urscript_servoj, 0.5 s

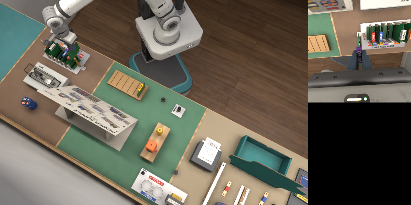R joints 91 20 91 1 69 -38, 50 -531 1043, 1 0 -100, -80 -60 -1, 11. Torso joints 431. Base. Camera 797 -415 2080, -28 13 -95, 41 91 0
servoj([1.5952, 0.3515, 1.5858, 0.0129, 1.2072, -0.6671])
rq_move(231)
set_torso([0.431])
set_base([0.000, 0.000, 0.0000])

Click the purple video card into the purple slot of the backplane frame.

servoj([1.7543, 0.6126, 1.2200, 0.0074, 1.3073, -0.8236])
rq_move(255)
set_base([0.000, 0.000, 0.0002])
